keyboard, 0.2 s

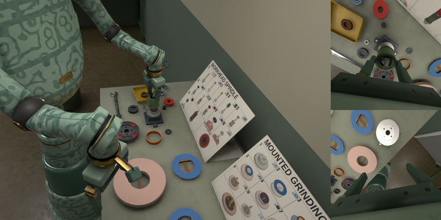R -109 532 297, 0 100 0, -39 0 -92, 110. L -19 657 835, 0 100 1, 58 1 -81, 56. Base. Camera 811, 4 67 75, 100 -6 0

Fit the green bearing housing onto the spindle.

L> f23 x10
